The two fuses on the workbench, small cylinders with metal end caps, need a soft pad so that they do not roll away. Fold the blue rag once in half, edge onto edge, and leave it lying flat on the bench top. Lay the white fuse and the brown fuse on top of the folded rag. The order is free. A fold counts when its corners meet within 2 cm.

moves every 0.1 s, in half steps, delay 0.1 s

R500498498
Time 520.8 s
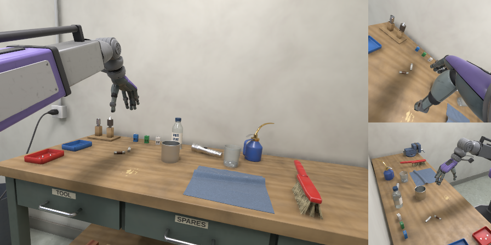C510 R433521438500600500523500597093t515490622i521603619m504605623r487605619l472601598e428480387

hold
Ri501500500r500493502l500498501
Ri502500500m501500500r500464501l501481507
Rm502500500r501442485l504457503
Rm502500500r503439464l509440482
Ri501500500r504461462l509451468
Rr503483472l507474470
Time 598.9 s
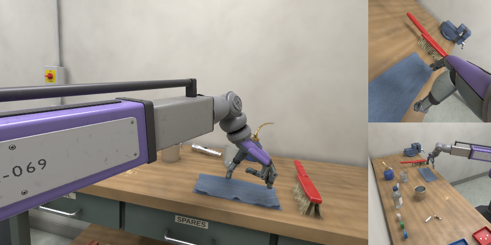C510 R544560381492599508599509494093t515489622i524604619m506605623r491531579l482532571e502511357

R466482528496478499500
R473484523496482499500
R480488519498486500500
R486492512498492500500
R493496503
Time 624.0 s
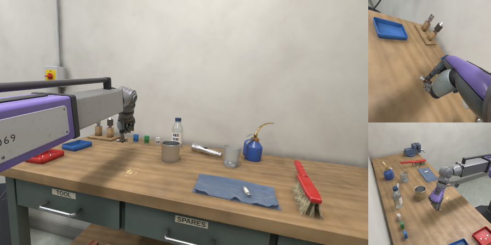C510 R427560461501600498471502596000t515537621i516561622m507532571r492528565l483531556e435512411

R519494487
R539492475500502500500
R560488461
R572488453500504500500
R584488445500504500500
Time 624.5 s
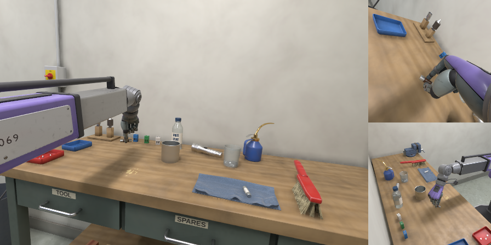C510 R436558456501600498472502596000t515537621i516561622m507532571r492528565l483531556e444510405

R588492441500504500500
R595496439500504500500
R595500441500504500500
R595502441498506500500
R595502439498506500500
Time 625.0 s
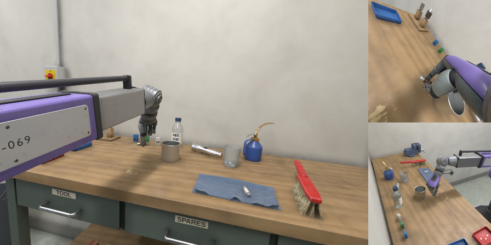C510 R460558441500600499476501597000t515537621i516561622m507532571r492528565l483531556e463510391

R593502438
R593502440500504500500
R593504440500506500500
R593506440
R593508440498504500500
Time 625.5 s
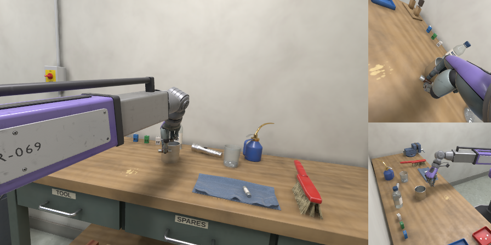C510 R484559426500600499480501598000t515537621i516561622m507532571r492528565l483531556e483512377

R595508439498504500500
R595508441498506498500
R593508440
R590510442500504500500
R590514442500504500500
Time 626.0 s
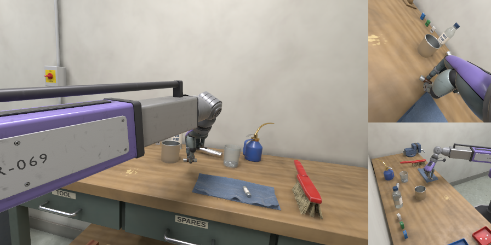C510 R509562410500600498484502599000t515537621i516561622m507532571r492528565l483531556e503514364

R583518447500504500500
R574520451498504498500
R563522459498504498500
R551524465
R535530476500502500500
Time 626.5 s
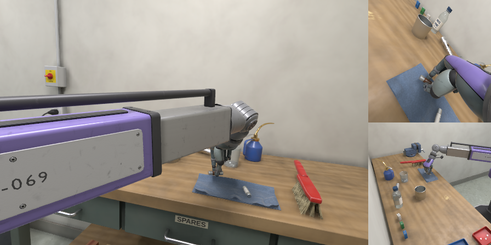C510 R528567398500600498487502599000t515537621i516561622m507532571r492528565l483531556e518519355

R519534487
R505532495
R500522498t502509497i501492498m500500499
R500512498t500503499i500497499r500500499
Rt500499500i500501500m500500501r500499500l499500500
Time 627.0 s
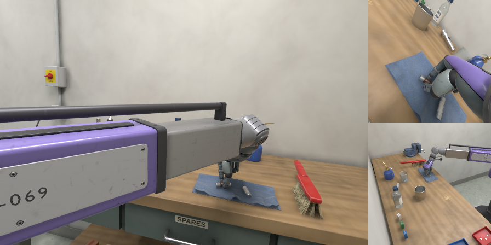C510 R532575396500600498488502599000t515537621i516561622m507532571r492528565l483531556e520525353

Rm500500501r499500500l500500499
Rt500499500i500501500r500500499l501500500
Rt500499500r500501500l501500500
R498498500t500497500i500503500
Rt500498500i500502500
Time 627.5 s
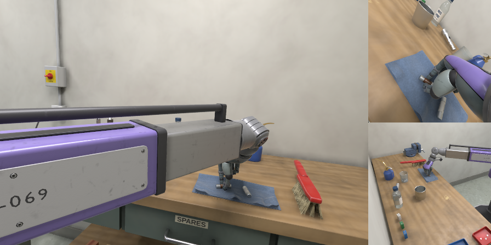C510 R532575396500600498488502599000t515535621i516563622m507532571r492528565l483531556e520525353

Rt500496500i500503501m500501503r500500503l500499503
Rt500494500i499504501m500500506r500501505l499500508
Rm500500508r500501506
Rm500502509l499502510
Rr499501503
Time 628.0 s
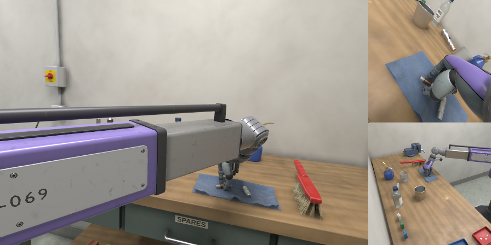C510 R532575396500600498488502599007t515528621i515568623m507533578r492529571l482530563e520525353

Ri500499500m499503506r499501503l500501506
Rm499502505r499501503
Rr500501503l501501502
R498498500r500501503l501501502
hold
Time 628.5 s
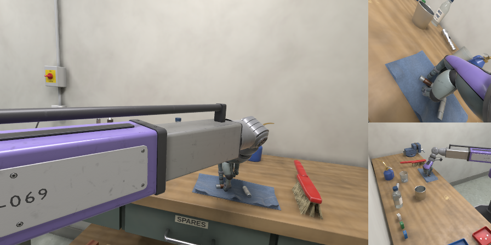C510 R532575396500600498488502599009t515528621i515568623m506536587r492531577l482532570e520525353

hold
hold
R498482500t500496501i500503500
R498464498t500493500i500507500
R497446493t500490500i500509500
R496436487
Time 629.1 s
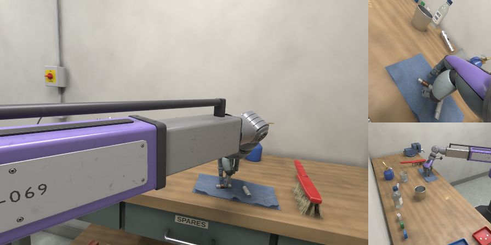C510 R532569396500600498488502599018t515522622i515573623m506536587r491532578l482532571e520519353

R494430480
R493428474
R493434472
R493442474
R494450478
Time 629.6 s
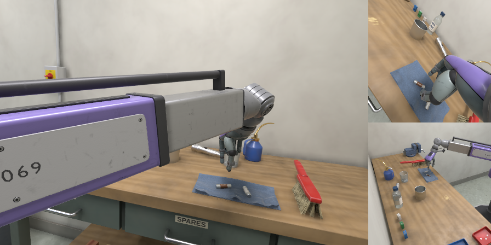C510 R530552390500600498488502599025t515517622i515577623m506536587r491532578l482532571e518505348

R493458482
R495468485
R496476489
R499486494
hold
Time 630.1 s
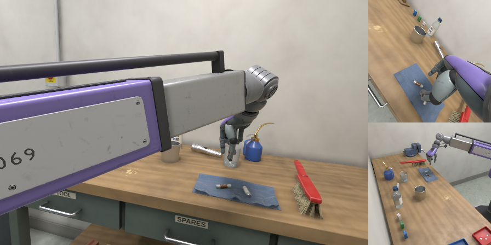C510 R529544386500600498488502599025t515517622i515577623m506536587r491532578l482532571e517499345

hold
hold
hold
hold
hold
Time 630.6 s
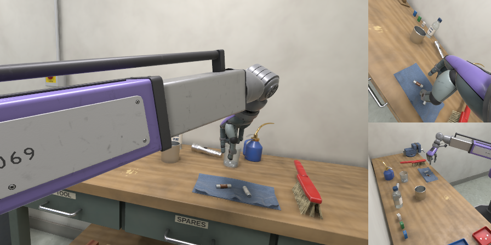C510 R529544386500600498488502599025t515517622i515577623m506536587r491532578l482532571e517499345

hold
hold
hold
hold
hold
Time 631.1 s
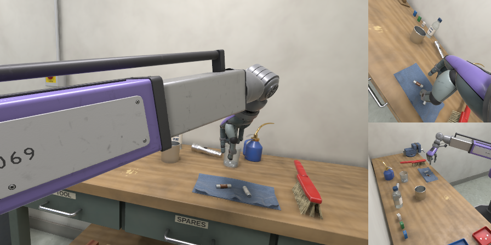C510 R529544386500600498488502599025t515517622i515577623m506536587r491532578l482532571e517499345

done
